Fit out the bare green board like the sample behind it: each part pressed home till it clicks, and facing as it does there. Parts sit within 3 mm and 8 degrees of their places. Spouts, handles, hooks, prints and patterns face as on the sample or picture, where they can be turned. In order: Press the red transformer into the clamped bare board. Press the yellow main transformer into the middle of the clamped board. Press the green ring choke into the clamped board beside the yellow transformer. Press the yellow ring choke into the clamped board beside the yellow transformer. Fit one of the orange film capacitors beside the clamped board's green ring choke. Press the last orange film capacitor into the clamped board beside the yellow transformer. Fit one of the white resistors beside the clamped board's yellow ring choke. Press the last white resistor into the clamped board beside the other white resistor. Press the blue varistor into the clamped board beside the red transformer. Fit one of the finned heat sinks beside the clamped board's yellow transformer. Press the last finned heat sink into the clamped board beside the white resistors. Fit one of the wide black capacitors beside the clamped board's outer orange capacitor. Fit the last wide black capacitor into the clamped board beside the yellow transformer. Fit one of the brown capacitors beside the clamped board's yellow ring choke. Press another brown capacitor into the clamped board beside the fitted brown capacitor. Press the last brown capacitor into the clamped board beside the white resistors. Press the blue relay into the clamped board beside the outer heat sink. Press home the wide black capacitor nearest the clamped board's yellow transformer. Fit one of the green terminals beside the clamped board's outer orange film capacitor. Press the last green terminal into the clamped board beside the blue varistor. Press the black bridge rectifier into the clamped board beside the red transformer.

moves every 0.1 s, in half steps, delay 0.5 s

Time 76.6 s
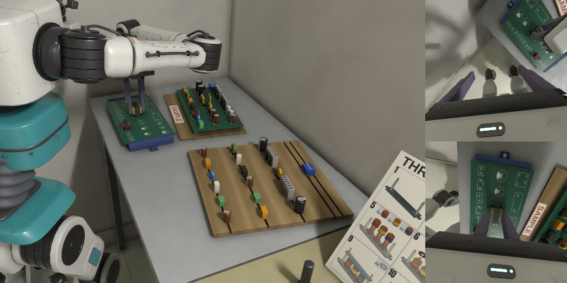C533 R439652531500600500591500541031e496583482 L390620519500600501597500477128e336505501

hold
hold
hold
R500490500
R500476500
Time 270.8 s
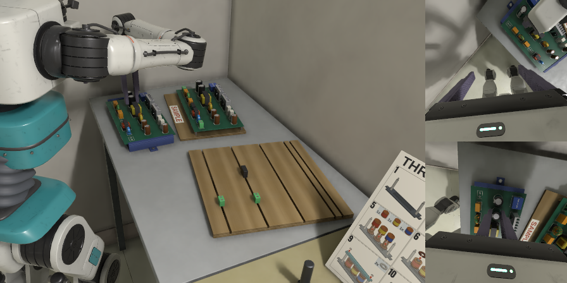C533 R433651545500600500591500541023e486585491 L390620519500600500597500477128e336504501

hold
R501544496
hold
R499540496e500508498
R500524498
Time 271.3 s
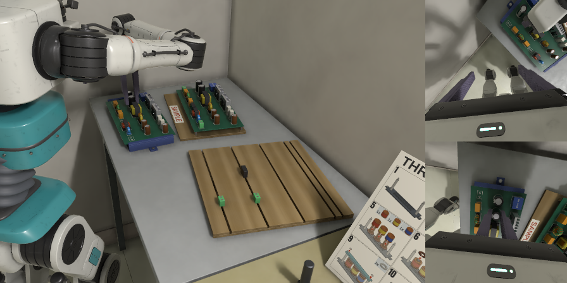C533 R433652545500600501591500541024e486586491 L390620519500600501597500477128e336504501

R500508498498498500513
R500504498
R500502498498500498500
hold
R500498500
R500490500
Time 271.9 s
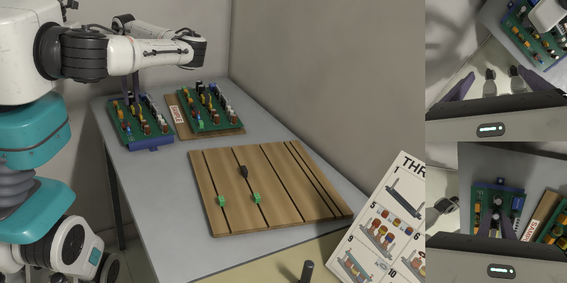C533 R433652545500600501591500541023e486585491 L390620519500600500597501477128e336504501

R500478500
R502460500500502500500
R507450494500506500500
R521460477500520500500
R538476461500536500494
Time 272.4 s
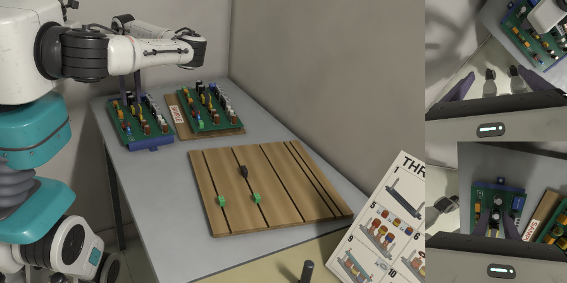C533 R433651545500600500591500541036e486584491 L390620519500600500597500477128e336504501

R558490438500556500500
R572500418498572500500
R578502409498580500500
R579502404500582500500
R576500403500582500500
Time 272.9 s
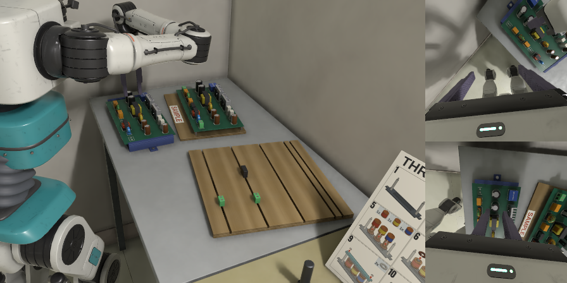C533 R437641540500600501596500527036e491580488 L390620519500600500597500477128e336504501

R576500401498584500500
R574502399498584500500
R571502398498582500500
R569500396498582500500
R568500394498584500500
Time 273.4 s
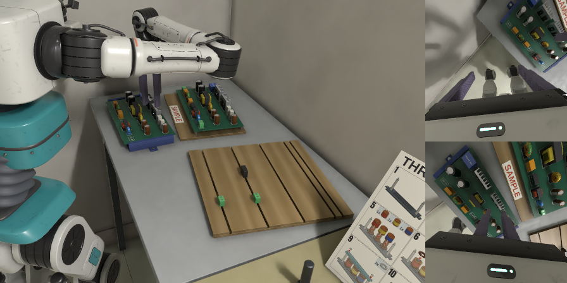C533 R458641516500600501589500455030e509579460 L390620519500600500597500477128e336504501

R566500395498584500500
R564500393498582500500e460444359
R561500390498582500500e442446361
R559500390498582500500e428448373
R557500389498582498500e417452386
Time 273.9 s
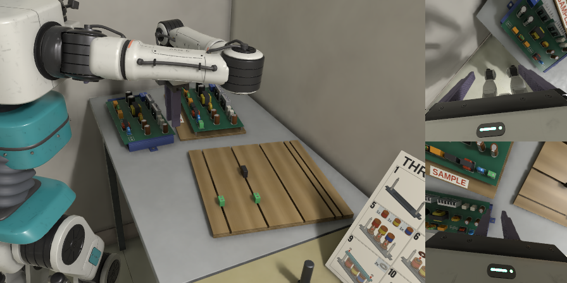C533 R478641488500600501531501405030e515569422 L390620519500600500597500477128e336504501

R554500387498582498500e407456398
R552500388498582500500e404462411
R551502388498580500500e408474431
R543508398498572498500e423484450
R535516412498562498500e441490464
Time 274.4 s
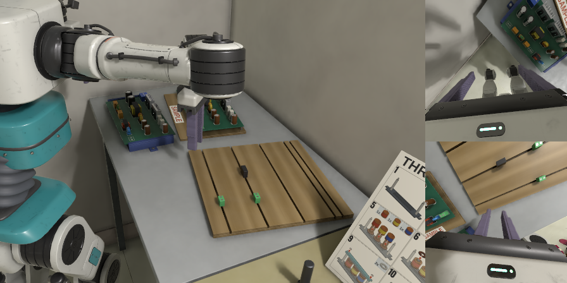C533 R494641458500600501454500411030e498554385 L390620519500600500597500477128e336504501

R525526437500544498500
R516534462500528500500
R508532482498514500500
R503524495
R500514500
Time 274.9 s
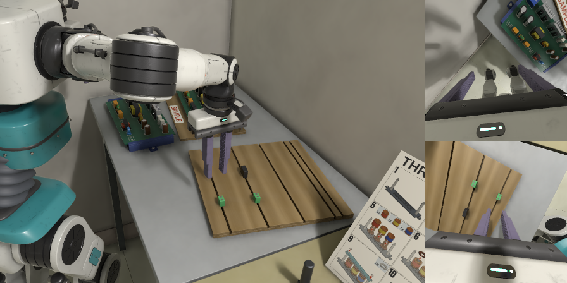C533 R506642432500600500409500458030e478548369 L390620519500600500597500477128e336504501

R500506500
R500502500
hold
hold
R500506500
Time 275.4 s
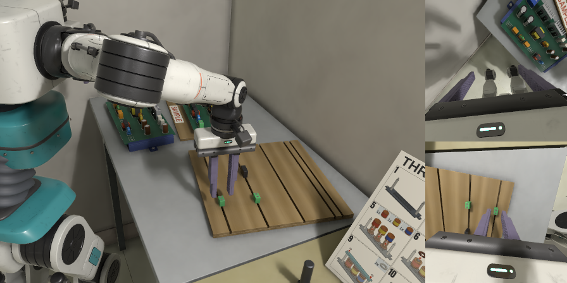C533 R509650425500600500403500476030e474549367 L390620519500600500597500477128e336504501

R500514502500498500500
R500518502
R500520502
R500518500
R500512500
R500506500
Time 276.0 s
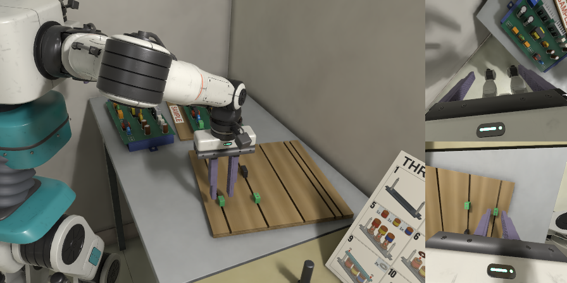C533 R509652425500600500403500475030e475549367 L390620519500600500597500477128e336504501

R500504500500500500470
hold
hold
hold
hold
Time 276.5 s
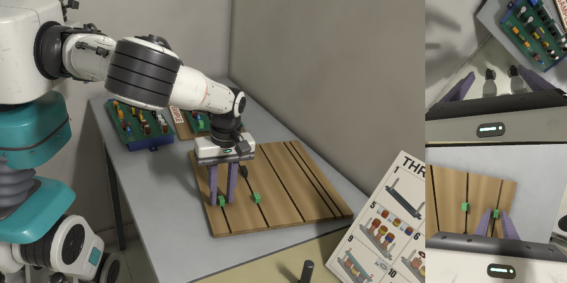C533 R509655425500600500403500475030e477550368 L390620519500600500597500477128e336504501

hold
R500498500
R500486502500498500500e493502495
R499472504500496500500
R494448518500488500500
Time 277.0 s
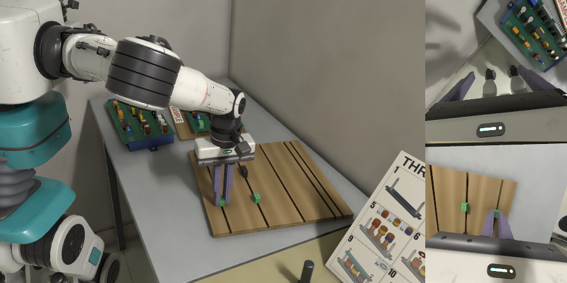C533 R509656425500600500403500475012e478550368 L390620519500600500597500477128e336504501

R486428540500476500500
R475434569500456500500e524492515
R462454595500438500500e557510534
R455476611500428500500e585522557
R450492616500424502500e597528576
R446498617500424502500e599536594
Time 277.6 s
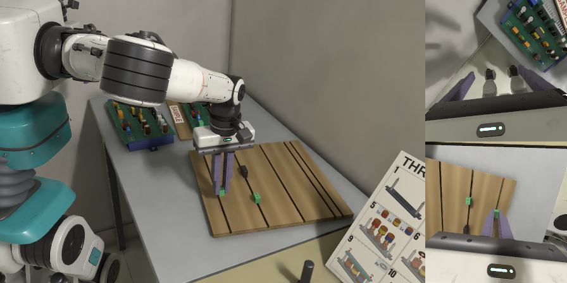C533 R508645429500600500406500465013e476548368 L390620519500600500597501477128e336504501

R442500616500424502500e595542610
R439500612502424500500e583554623
R435502611502424500500
R433502612502424502500
R430502608500424502500
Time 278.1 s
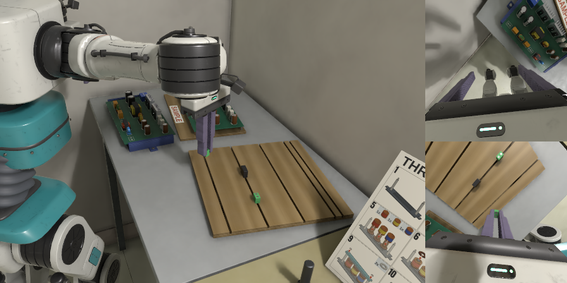C533 R495638458500600499448499415012e498554385 L390620519499600500597501477128e336504501

R425500605500422500500
R423500604502422500500
R421500602502424502500
R416500599502424502500
R413500596502424500500
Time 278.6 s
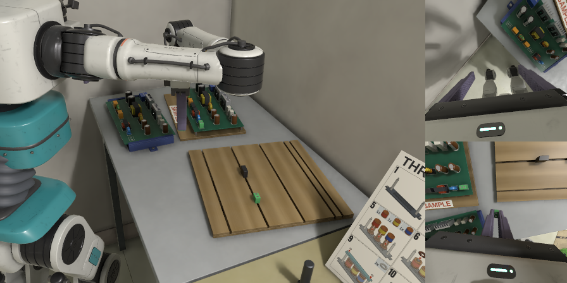C533 R477638488500600499518499402012e515569424 L390620519500600500597501477128e336504501

R412500592502424500500e443512621
R410500590502422502500e435504611
R407500589502422502500e427500603
R405500587502424502500
R404502583502426502500
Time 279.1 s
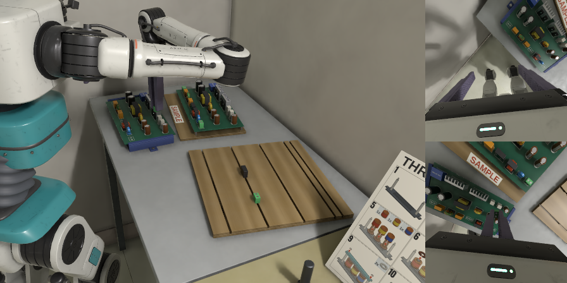C533 R455638515500600499579499439012e508581464 L390620519499600500597501477128e336504501

R412512571502432502500
R423524558502442502500
R446536543502458502500
R467542528502474502500
R484538512500488502500
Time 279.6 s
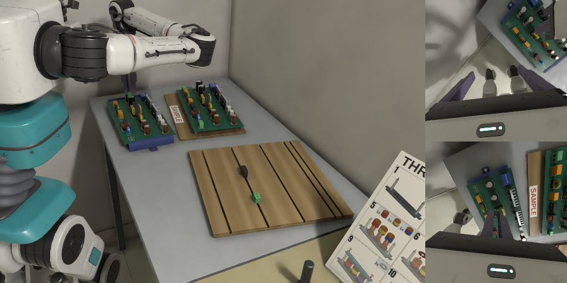C533 R429638539501600499600499507012e486581492 L390620519499600500597501477128e336504501

R495528503500496502500
R500518500
R502510500
hold
R500500500
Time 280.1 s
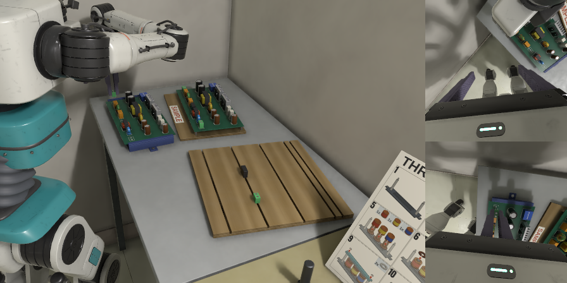C533 R416647549500600500591500541012e473584500 L390620519500600500597501477128e336504501

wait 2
R500506500
R500512502
R500516500
R500514500
hold
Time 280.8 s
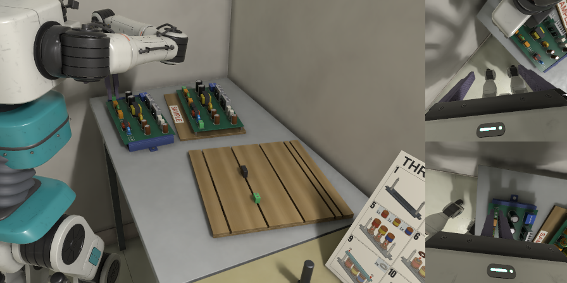C533 R416650549500600500591500541012e473585500 L390620519500600500597500477128e336504501

hold
hold
R500508500
R500514500
R502520498
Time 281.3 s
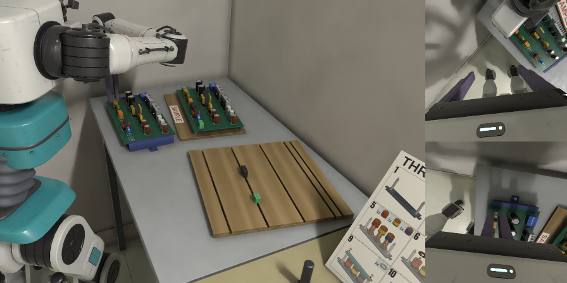C533 R416653549500600500591500541012e473586499 L390620519500600500597500477128e336504501

R502526498
R502534498
R502540498
R502542498
hold
hold
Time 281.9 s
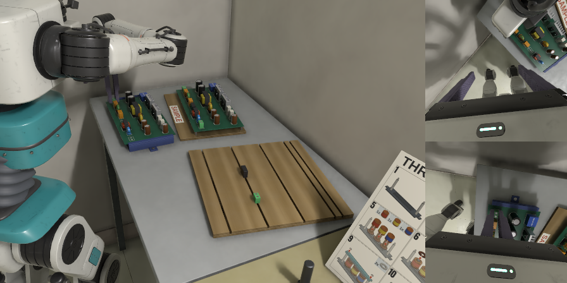C533 R416653549500600501591500541012e472587499 L390620519500600500597500477128e336504501

R502522498
R500508500498500500513
R500504500
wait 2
R500502500
hold
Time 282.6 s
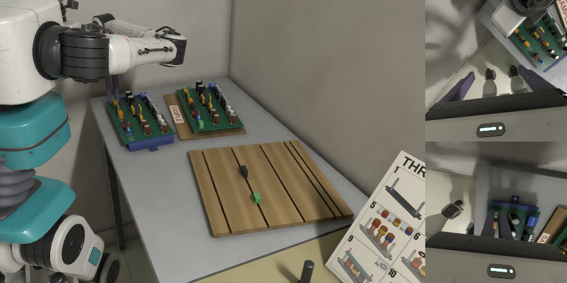C533 R416653549500600500591500541012e472586500 L390620519500600500597501477128e336504501

R500496500
R500488500
R500476500
R505458495500504500500
R511446487500510500500
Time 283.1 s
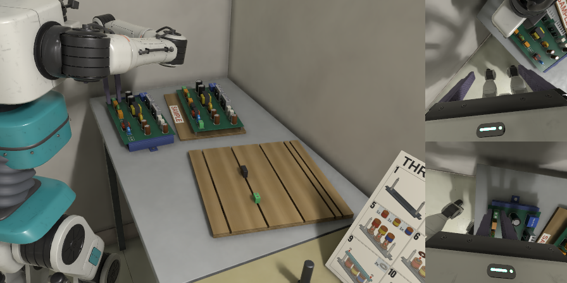C533 R416653549500600500591500541025e472587500 L390620519500600500597500477128e336504501

R529454467500526498500
R552472447500542498506
R570488427500558500500
R583496412500568500500
R587500406498572500500
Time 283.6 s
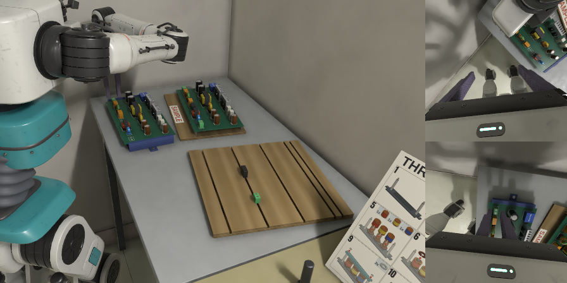C533 R417645548500600500592500538025e474583499 L390620519500600500597500477128e336504501

R587502406498574500500
R589502404498574500500
R589502404498574500500
R589502404498574500500
R589502404498574500500
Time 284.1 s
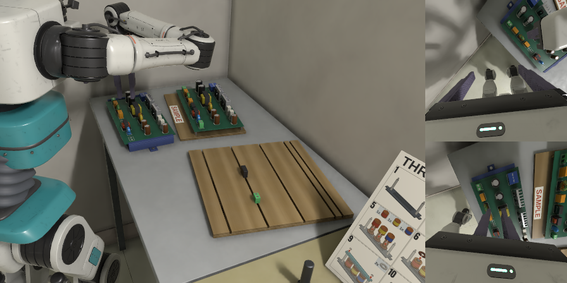C533 R436641528500600501599500484031e496583482 L390620519500600500597500477128e336504501

R589500406498574500500
R587500406498574500500
R587500406498574498500
R589500404498574498500
R591500404498574500500e460434359
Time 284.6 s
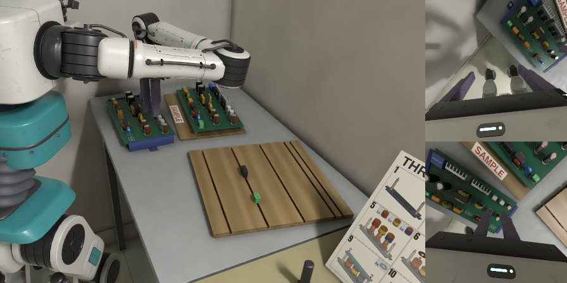C533 R458641505500600501570501429031e511581456 L390620519500600500597500477128e336504501

R589500404498572500500
R589500406500572500500
R589500404498574500500
R589500406498574498500e435464422
R589500406498572498500e441476438
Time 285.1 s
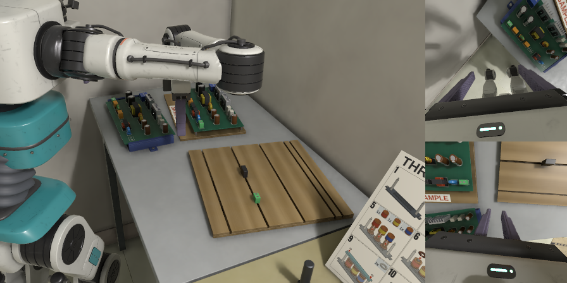C533 R485641476500600500500500400031e511562406 L390620519500600500597500477128e336504501

R589500406500572500500e445480449
R587502406500572500500e457484465
R578508417498564498500e472492478
R566516430498554498500e488498491
R548526450498540498500e497504495
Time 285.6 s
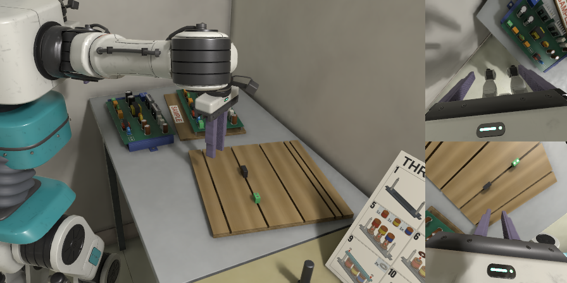C533 R507641453500600500441500419031e496551384 L390620519500600500597500477128e336504501

R530534469500524498500
R513532487500510498500
R505524495
R500516498
R500508500500500500500
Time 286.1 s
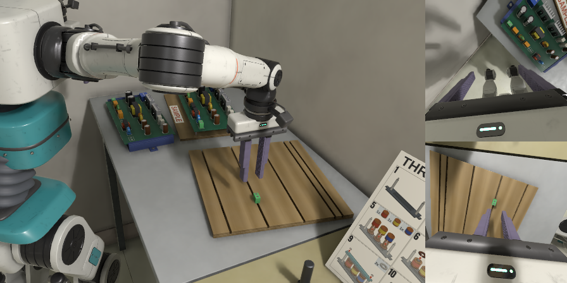C533 R529644430499600500405500470031e486548375 L390620519500600500597500477128e336504501

hold
hold
hold
R500506502500502500500
R500514502500504500500
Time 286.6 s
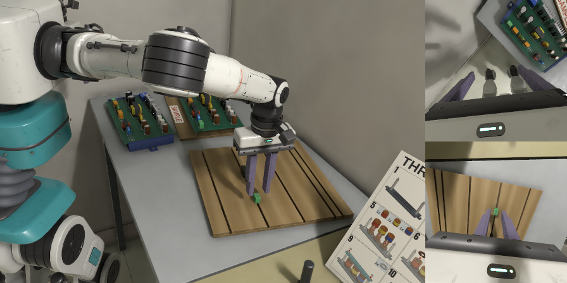C533 R531650428500600500403500474031e488550376 L390620519500600500597500477128e336504501

R500518502
R500518500500502500500
R500516500
R500512500
R500508500
R500504500500500500469
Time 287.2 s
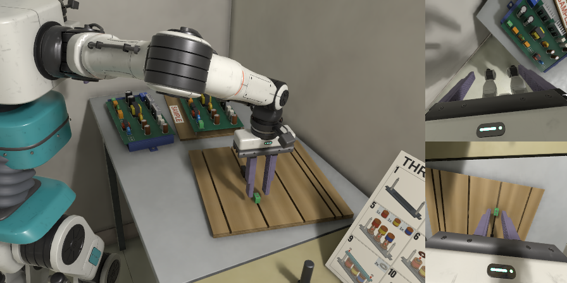C533 R531653429500600500403500476031e489550377 L390620519500600500597500477128e336504501

hold
hold
hold
hold
hold
